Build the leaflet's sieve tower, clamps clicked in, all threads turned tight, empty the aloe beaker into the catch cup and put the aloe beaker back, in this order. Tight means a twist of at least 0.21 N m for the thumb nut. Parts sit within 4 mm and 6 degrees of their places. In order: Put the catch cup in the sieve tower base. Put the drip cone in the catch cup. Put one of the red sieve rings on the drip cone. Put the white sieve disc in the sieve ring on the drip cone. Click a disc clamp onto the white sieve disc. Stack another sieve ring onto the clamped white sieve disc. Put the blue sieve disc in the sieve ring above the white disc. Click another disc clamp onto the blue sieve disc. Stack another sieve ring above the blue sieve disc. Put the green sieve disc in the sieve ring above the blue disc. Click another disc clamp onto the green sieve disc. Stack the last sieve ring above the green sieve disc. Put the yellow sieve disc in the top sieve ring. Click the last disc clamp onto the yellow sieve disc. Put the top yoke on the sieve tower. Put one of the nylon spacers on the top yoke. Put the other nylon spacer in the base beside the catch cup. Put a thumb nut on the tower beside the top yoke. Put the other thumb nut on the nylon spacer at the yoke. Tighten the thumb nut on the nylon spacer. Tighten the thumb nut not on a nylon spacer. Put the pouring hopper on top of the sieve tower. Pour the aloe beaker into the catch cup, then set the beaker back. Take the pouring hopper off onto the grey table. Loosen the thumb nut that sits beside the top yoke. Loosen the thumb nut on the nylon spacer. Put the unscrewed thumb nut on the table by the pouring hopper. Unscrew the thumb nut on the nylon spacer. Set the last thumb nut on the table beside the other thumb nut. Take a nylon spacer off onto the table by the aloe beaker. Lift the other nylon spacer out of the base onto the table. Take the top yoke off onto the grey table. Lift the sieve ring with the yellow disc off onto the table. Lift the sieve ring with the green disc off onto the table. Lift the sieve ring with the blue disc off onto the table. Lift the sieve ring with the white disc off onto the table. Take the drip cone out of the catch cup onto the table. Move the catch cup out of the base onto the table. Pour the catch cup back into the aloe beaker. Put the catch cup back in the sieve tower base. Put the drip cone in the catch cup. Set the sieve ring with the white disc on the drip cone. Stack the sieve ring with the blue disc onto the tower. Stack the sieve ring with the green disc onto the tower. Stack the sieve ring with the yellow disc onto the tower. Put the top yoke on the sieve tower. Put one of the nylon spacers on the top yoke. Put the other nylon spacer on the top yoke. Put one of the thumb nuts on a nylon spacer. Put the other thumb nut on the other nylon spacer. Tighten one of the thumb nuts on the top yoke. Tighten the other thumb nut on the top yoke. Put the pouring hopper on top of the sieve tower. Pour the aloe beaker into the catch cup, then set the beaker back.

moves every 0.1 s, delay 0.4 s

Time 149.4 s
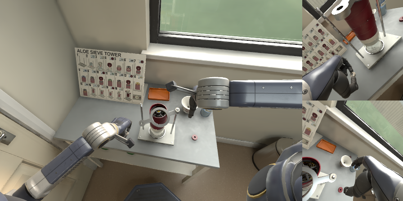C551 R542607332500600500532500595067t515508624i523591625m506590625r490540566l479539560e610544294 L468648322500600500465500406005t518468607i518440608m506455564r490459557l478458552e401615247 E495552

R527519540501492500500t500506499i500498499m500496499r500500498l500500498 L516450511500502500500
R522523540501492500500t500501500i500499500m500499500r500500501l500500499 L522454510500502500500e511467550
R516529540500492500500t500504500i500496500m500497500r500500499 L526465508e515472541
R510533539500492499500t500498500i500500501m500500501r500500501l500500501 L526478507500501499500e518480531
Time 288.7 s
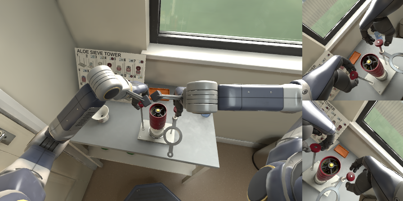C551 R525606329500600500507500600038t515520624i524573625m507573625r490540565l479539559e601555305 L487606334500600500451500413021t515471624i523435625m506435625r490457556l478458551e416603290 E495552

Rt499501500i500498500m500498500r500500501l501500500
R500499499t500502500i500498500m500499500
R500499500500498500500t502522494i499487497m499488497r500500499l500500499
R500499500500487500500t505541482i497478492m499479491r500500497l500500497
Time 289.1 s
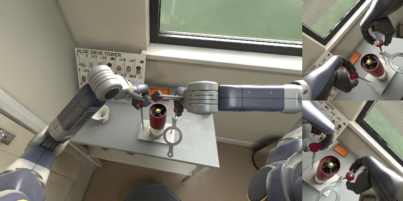C551 R525606328500600500508500600027t515526624i524567625m507567625r490540566l478539560e602555305 L487606334500600500451500413021t515471624i523435625m506435625r490457556l478458551e416603290 E495552

R500499500500477500500t507548473i496474489m499477488
R499499500500472500500t506547473m499480489r500500497l501501497e524501471
R499499500501471500500i498472488m501482491r500500497
R499499501501471500500t502544475i501470488m504488494l501501498
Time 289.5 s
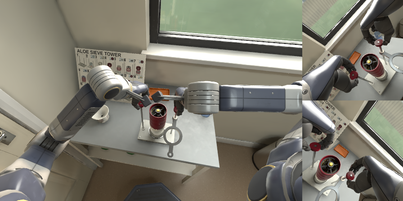C551 R526606328500600500504500600022t515528624i524566625m506563624r490540566l479539559e602555304 L487606334501600500451500413021t515471624i523435625m506435625r490457556l478458551e416603290 E495552

R496499501500470501500t496541478i501471489m500489495r500500497l500500498e516501475
R494498499500470501500t490537482i500477492m499494497l500500498
R494498499500470501500t486530487i500480494m500499500r500501497l500500498
R495499499500470501500t483523491i499484495m501503501r500501497l500501498
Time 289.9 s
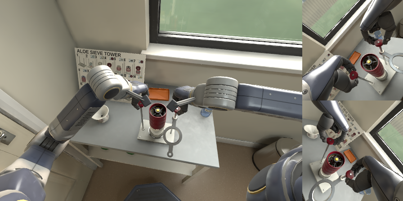C551 R526606329501600500464500593016t525530623i520567625m506557622r490540562l479540556e612556292 L487606334500600500451500413021t515471624i523435625m506435625r490457556l478458551e416603290 E495552

R495499499500470500500t484517494i499487497m501505502l500501498
R495499499500470500500t487512496i498489497m502505501r500501498
R495499497500471501500t496508498i498490498m501505502l500501499
R496499496500481501500t504504500i498489497m501502501r500501499
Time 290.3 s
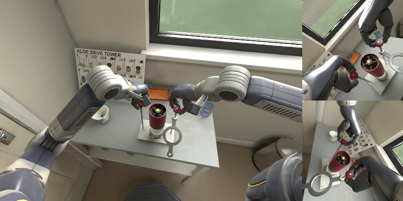C551 R526606329501600500428501570017t524530623i524568626m505556623r490541559l479540553e617557283 L487606334500600500451500413021t515471624i523435625m506435625r490457556l478458551e415603290 E495552

Rt505511497i499487496m500497499r499501499
Rt506519494i498484495m500493497
Rm499492496
Rt504515496i498487497m499494498 Lt502474490i499512496m500510496
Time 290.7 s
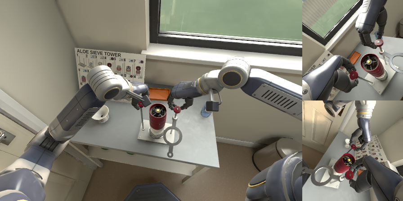C551 R525606330500600501407499536017t509532623i524567626m506562624r490542556l478542551e617562283 L487606334500600500451500413021t515471624i523435625m506435625r490457556l478458551e416603290 E495552

Rt501505499i500496499m500499500 L499499500500500500500t500491498i500504499m500503499
R498499495t500499500i500501500m501504501 Lt500501500i500499500m500499500
Rt500497500i500502500m501505501 Lt500502500i499498500m500498500
Rt500496500i500503500m500506501 Lt499502500i499496500m500496500
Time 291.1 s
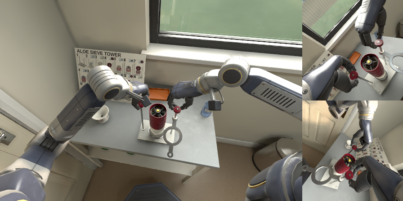C551 R525606330500600502406499533015t510532623i524566626m506558623r490542556l478542551e617563283 L487606334500600500451500413021t515471624i523435625m506435625r490457556l478458551e416603289 E495552

Rt500496500i500504500m500506501 L499499499t499503499i500496500m500495500
R498500497499500499500t502488501i500511500m500517501r500499504l501498503 Lt499512499i500488500m500488500r500500503l501502502
Rt504482501i500515499m500522500l500499503 Lt500517500i500484500m500485500r500501504l500501503
Ri500512499m500517500r500498507l501498505 L500500500500499500500t500514500i500487500r500502507l501502506
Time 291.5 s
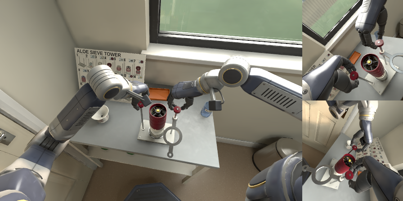C551 R525606329500600501406499533020t510529623i524568626m507561624r490542556l478542551e617563283 L487606334500600500451500413026t516475624i523433625m506434625r490457556l478458551e416603290 E495552

R496500499t503491500m500508500l500499503 L502501504500495500500t500507500m500493500r500501504
R493500499r500500504e497496507 L505501507500492500500t500501500r500500504l500500502
R492500499t501499500r500500502l500500502 L504500505500494500500r500500502l500500502
R492500500t501499500r500500502 Lr500500502
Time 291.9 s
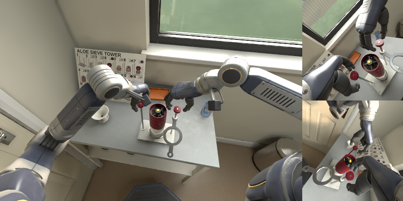C551 R525606329500600501406500533050t512515624i524581626m507581625r490541559l478541554e617562284 L487606335500600500451500413053t515487624i523419625m506420625r490458559l478460553e416602290 E495552

Rr500500502 Lr500500502l501501503
Rl501500502 Lr500500502l501500501
L499500499l501500501
Lr500501501
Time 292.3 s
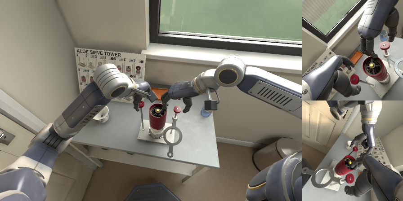C551 R522606329500600500406500533060t514510624i524585625m507585625r490540564l478540557e616561286 L489606337500600500458500409060t515491624i523416625m506416625r490459564l478460557e418602292 E495552

R498500500l500499501 L501500500
R493500509 L510499504
R488499517 L518499509e511490513
R485499516 L517500513
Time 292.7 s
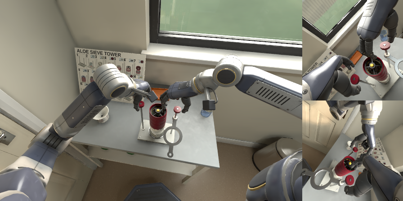C551 R522606329500600500406500533060t515509624i524585625m507585625r490540566l479540559e615561287 L489606337500600500458500409060t515490624i523416625m506416625r490459566l479461559e418602292 E495552

R483499509t499506500 L509500515t501495501
R481499497t501509500 L497499516t499493501
R482499487t503510501e496495507 L488499515t497492500
R488499479t506509501e501495500 L480499509t493493500
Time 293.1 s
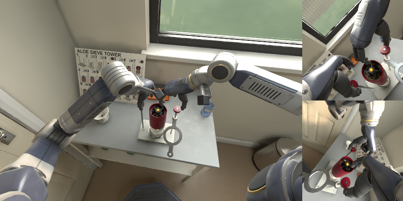C551 R519606334501600500406501533067t515502624i524585625m507585625r490540566l478539560e613561291 L494606340500600499458499409066t515496624i523416625m506416625r490460566l479461559e421600295 E495552

R493498475t512511501e504496495 L476499501t489496500
R500498477t520512502 L479500491t488503500
R506498481t525511503 L486500482t491508500
R510498488t528509503 L498499478t495510500
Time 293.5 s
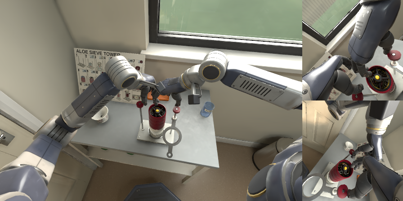C551 R513606333501600501406500533066t503504623i524585625m507585625r490540566l478539560e608560295 L493606346500600499459500409057t524488624i523416625m506416625r490460566l479461559e421598296 E495552

R510499496t533505502 L509498480t499508500
R506499504t532500502 L517498487t503507500
R500500508t532496501 L520498494t508505500
R492500505t527494500 L517498504t512499501
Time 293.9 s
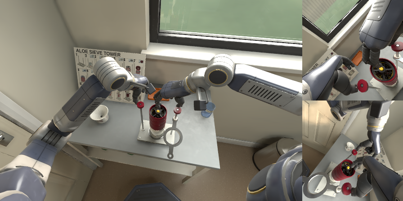C551 R517606329501600502405500532055t496515622i524585625m507585625r490540566l478539560e612559290 L487606342500600499459500409055t510486624i523416625m506416625r490460566l479461559e418599291 E495552

R486500500t522494499e489496515 L511498512t513493501
R482500492t520496499e492494512 L500499517t507489500
R481500483e494496508 L489499516t502488500
R485499475t519503499e498497502 L480499510t497489500
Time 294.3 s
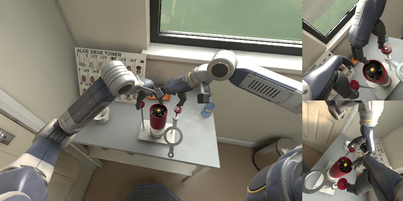C551 R519605335501600501405500532053t516516624i524585625m507585625r490540566l478539560e613561291 L494606339500600499458499409070t507501623i523416625m506416625r490460566l479461559e421600294 E495552

R490499470t522506499e504499495 L475499501
R498499471t527508499e508501489 L478499490t491500500
R505499475t534508500e509502486 L486499482t489507501
R509499483t537507500e510504486 L498500477t492512501
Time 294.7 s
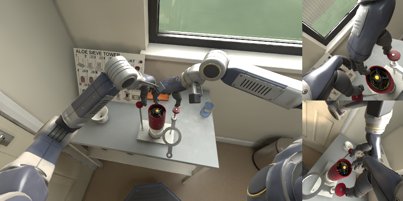C551 R513606334501600502405500532066t511504624i524585625m507585625r490540566l478539560e608560295 L493607345500600499459499409059t525490624i523416625m506416625r490460566l479461559e421598295 E495552

R510499490t536504500e507503490 L509499478t496514501
R506500498e499503500 L517498484t501513500
R500501504t531495499e496501507 L521498492t508510501
R492501503t527493499 L518499503t512503501
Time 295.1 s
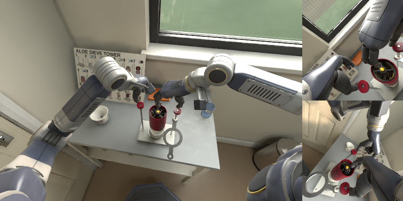C551 R516605329501600503405500531057t503513623i524585625m507585625r490540566l478539560e612559290 L487606342500600499459500409049t513480623i523416625m506416625r490460566l479461559e418599291 E495552

R485500499t523493499 L511499513t512496501
R482500491t520495499 L500499517t508491501
R482500482t519498499 L489499516t503489500e493494501
R485499474t519502499 L480498509t498489500
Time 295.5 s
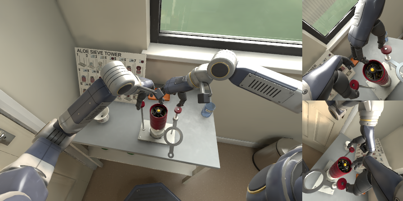C551 R519605335501600502405500532054t517516624i524585625m507585625r490540566l478539560e613560291 L494606339500600500458500409070t508501623i523416625m506416625r490460566l479461559e421600294 E495552

R491499469t522505499 L475498501t493491500
R499499470t527507500 L478499491
R506499475t532507500 L485500482t489507501
R514499481t535505501e511502482 L495500472t490512501
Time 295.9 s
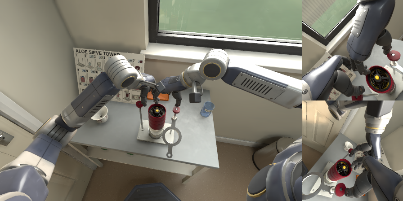C551 R513605334501600502405500532066t511503624i524585625m507585625r490540566l478539560e608559294 L493606345500600499458499409062t526493624i523416625m506416625r490460566l479461559e421597295 E495552

R519500486t536502500e513502480 L504499468t495515501
R515500488t534496500 L506499477t500513500
Rt532487500 Lt503507500
Rt530479501 Lt504501500
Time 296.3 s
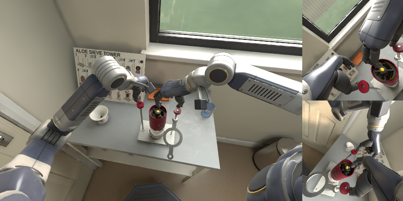C551 R517605329501600503405500531056t502514623i524585625m507585625r490540566l478539560e612559289 L487606341500600499459500409049t514480624i523416625m506416625r490460566l479461559e418599291 E495552

Rt529475501 L500499498t504498500
Rt527475500 Lt502497500
Rt520480499 Lt501498500
Rt492496501
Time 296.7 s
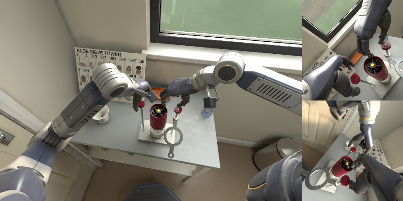C551 R522604331500600503405499532041t509528622i524585625m507585625r490540566l478539560e615560286 L489606336500600500458500409063t512494624i523416625m506416625r490460566l479461559e418601291 E495552

Rt481505502
Rt481509501
Rt488507500
L499498497
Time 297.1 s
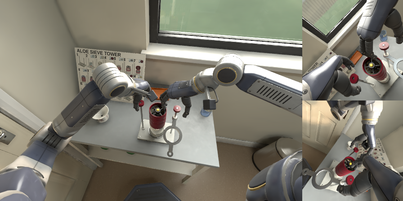C551 R522605329501600501405500533069t537501623i524585625m507585625r490540566l478539560e615559288 L489605337500600500458500409061t515491624i523416625m506416625r490460566l479461559e418601293 E495552

Rt498501500
hold
hold
L511499504
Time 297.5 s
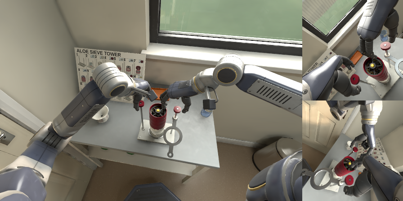C551 R522605329500600500406500533061t516509624i524585625m507585625r490540566l478539560e615560287 L489606337500600500458500409061t515491624i523416625m506416625r490460566l479461559e418601292 E495552

L520498509
L518498512
R500500499 L510498515t501494500
L499499517t499492500
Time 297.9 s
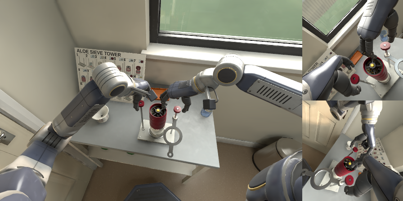C551 R522605329500600500406500533061t515509624i524585625m507585625r490540566l478539560e615560287 L489605337500600500458500409061t515491624i523416625m506416625r490460566l479461559e418601292 E495552

L488499516t497490500
L480500510t493492500
L476500504t488494500
L478501494t486501500e486503491
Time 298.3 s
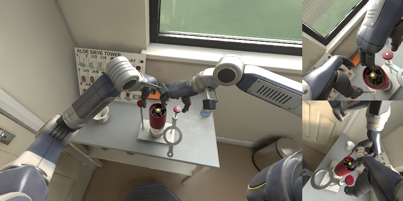C551 R521605329500600501406500533061t515509624i524585625m507585625r490540566l478539560e615560287 L496605343500600499458500409066t519496624i523416625m506416625r490460566l479461559e423598298 E495552

L486502485t488508500
L499501480t493512500
L509499481t497510500
L517500488t502509500
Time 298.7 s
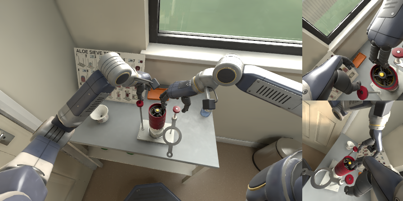C551 R521605329500600500406500533061t515509624i524585625m507585625r490540566l478539560e614560287 L489604346501600500459500409048t518479624i523416625m506416625r490460566l479461559e419598296 E495552

L520500496t507506501
L517500505t511500502
L511500513t512495502
L499500517t506491501
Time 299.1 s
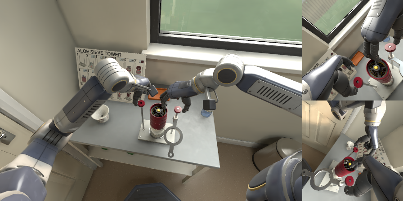C551 R522605329500600501406500533061t515509624i524585625m507585625r490540566l478539560e616560287 L490605340500600500458500409060t504491623i523416625m506416625r490460566l479461559e419599294 E495552

L488500516t501490500
L480500510t496491500
L476500502t491496500
L480501492t489504500
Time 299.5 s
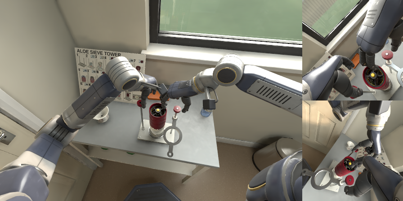C551 R521605329500600500406500533061t515509624i524585625m507585625r490540566l478539560e615560287 L495605343500600500458500409067t519498625i523416625m506416625r490460566l479461559e423598297 E495552

L488501483t491511500e490504492
L498500476t497512500
L505500474500501500500t500509500
L504500482500506500500t502505500
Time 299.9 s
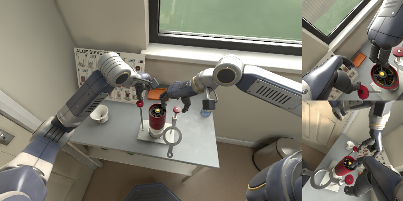C551 R521605329500600500406500533061t515509624i524585625m507585625r490540566l478539560e615560286 L488605346500600500459500409049t518479624i523416625m506416625r490460566l479461559e420598295 E495552

L500499491500512501500t503501500
L497498496500515500500t503498500
L496498496500515500500
L496498495500515500500
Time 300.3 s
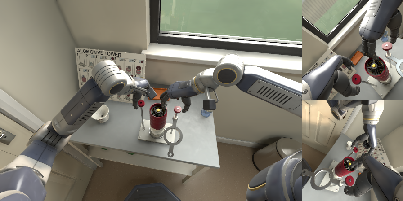C551 R522605329500600501406500533061t515509624i524585625m507585625r490540566l478539560e615560287 L489605337501600500457500410061t512492624i523416625m506416625r490460566l479461559e418600293 E495552

L497498496500514500500
L497498496500514500500
L498498496500513500500
L498499498500507499500
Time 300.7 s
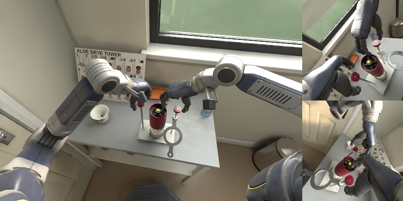C551 R522605329500600500406500533061t515509624i524585625m507585625r490540566l478539560e615560287 L488604335500600500438500421061t514491624i523416625m506416625r490460566l479461559e415601291 E495552

L499499499
L500499499500500500500
hold
hold
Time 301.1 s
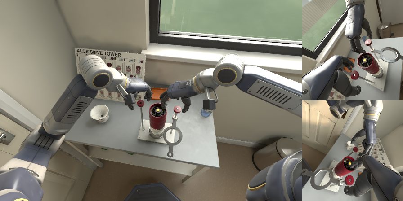C551 R522605329500600500406500533061t515509624i524585625m507585625r490540566l478539560e615560287 L487604334500600500424500435060t515491624i523416625m506416625r490460566l479461559e413600290 E495552

L499500499
hold
hold
L500500498t500495500i501504500m500504500
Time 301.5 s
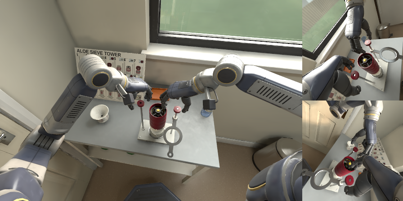C551 R522605329500600500406500533061t515509624i524585625m507585625r490540566l478539560e615560287 L487604334500600500424500435060t515491624i523416625m506416625r490460566l479461559e413600290 E495552

Lt500487500i501512500m500512500
Li500512500
L500500499t500489500i500512500m500512500
Lt500491500i500512500m500511500
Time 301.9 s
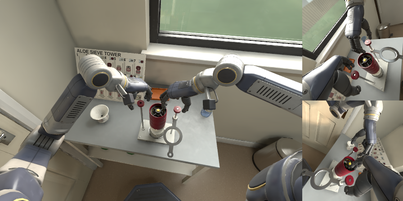C551 R522605329500600500406500533061t515509624i524585625m507585625r490540566l478539560e615560287 L487604334500600500424500435060t515491624i523416625m506416625r490460566l479461559e413601290 E495552

Lt500491500i500507500m500509500
Lt500492500i500505500m500505500
Lt500501500i499502500m500501500
Lt501498499i499504499m500502499r500500499
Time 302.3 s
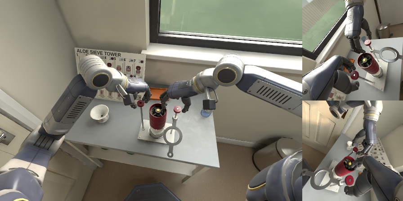C551 R522605329500600500406500533061t515509624i524585625m507585625r490540566l478539560e615560287 L487604334500600500424500435033t515478624i524429625m506430625r490460566l479461559e413601290 E495552

Lt501493498i499506498m500505498r500500497l500500498
Lt501489497i499507498m500506498
Lr500500497l501500497
Li499507498m500506498r500500497
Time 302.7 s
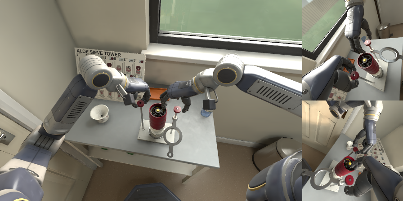C551 R521605329500600500406500533061t515509624i524585625m507585625r490540566l478539560e615560287 L487604334500600500424500435026t514474625i524433626m506434626r490460566l479461559e413601290 E495552

L499499498500499500500l501499498
L499499498500492500500i499508498r500500497l500500498e499498501
L499499498500485500500l500500498
L499499498500482500500r500499497l500500498
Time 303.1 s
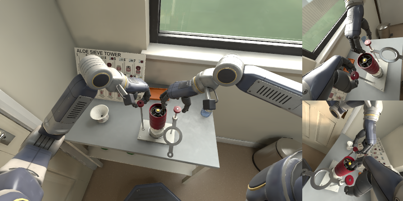C551 R521605329500600500406500533061t515509624i524585625m507585625r490540566l478539560e615560287 L487604334500600500424500435023t515473624i524434625m506435625r490460563l479461557e413601289 E495552

L499498498500482500500
L499498498500482500500r500499497l500499498
L499498498500483500500
L499498498500489500500
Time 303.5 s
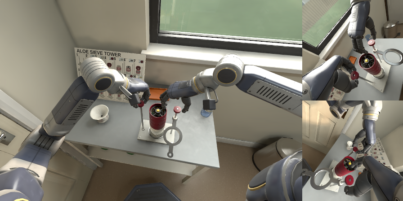C551 R522605329500600500406500533061t515509624i524585625m507585625r490540566l478539560e615560287 L487604334500600500434500425023t515473624i524434625m506435625r490460560l479460554e413600290 E495552

Lr500499499l500499499
L499499499
hold
Lr499499499
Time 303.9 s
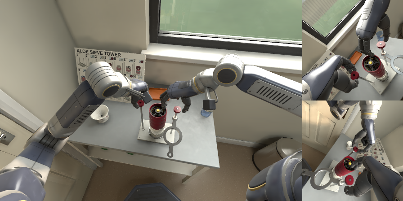C551 R521605329500600500406500533061t515509624i524585625m507585625r490540566l478539560e615560287 L487603334501600500455500410023t515473624i524434625m506435625r490459557l478459552e416601291 E495552

hold
hold
L499497498
L499495498
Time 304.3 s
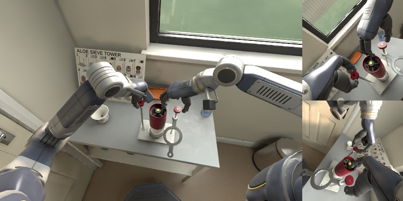C551 R521605329500600500406500533061t515509624i524585625m507585625r490540566l478539560e615560287 L487603334500600499457500410023t515473624i524434625m506435625r490458557l478459551e417600292 E495552

L499493498
L499491498
L498486498
L495484499500501500500
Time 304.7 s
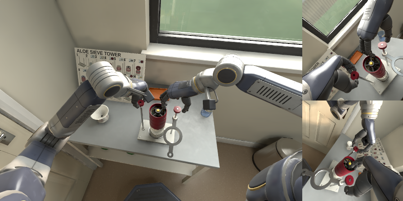C551 R521605329500600500406500533061t515509624i524585625m507585625r490540566l478539560e615560287 L487603334500600499457500410023t515473624i524434625m506435625r489458556l478459551e417600292 E495552

L485495500500502500500
L474510500500502500500e480510480
L466524499500503500500
L461534498500505500500
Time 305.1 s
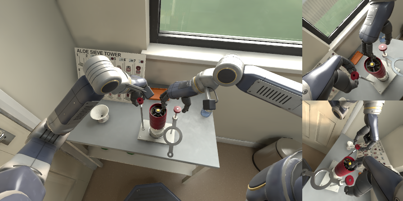C551 R522605329500600500406500533061t515509624i524585625m507585625r490540566l478539560e615560287 L487598334500600500456500410023t515473624i524435625m506436625r489458556l478459551e417598295 E495552

L461540497500505500500
L464543496500505500500
L468545493501505500500e500528444
L471546491501505500500
